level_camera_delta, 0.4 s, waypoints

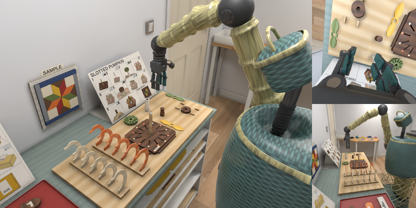R 27 627 1168, 1 100 0, -58 1 -82, 52. Camera 803, 1 54 84, 100 -2 0

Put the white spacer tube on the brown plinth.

R434541466500500501500
